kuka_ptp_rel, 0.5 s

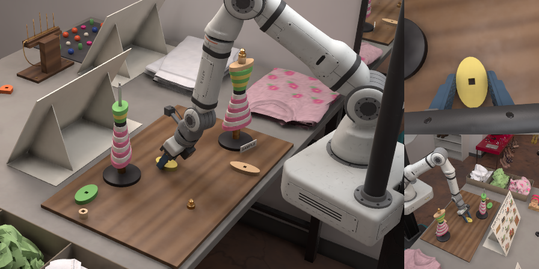R joints -31 50 121 -145 22 -11, 539 235 31, 51 5 -86, 10 -100 0, 45. Torso joints 600. Camera -638 1394 1144, 57 -63 -52, -73 -69 4

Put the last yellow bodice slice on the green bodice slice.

PTP_REL {A1 -1.10, A2 -5.46, A3 1.47, A4 11.63, A5 -2.20, A6 -8.78}
GRIP(35.2)
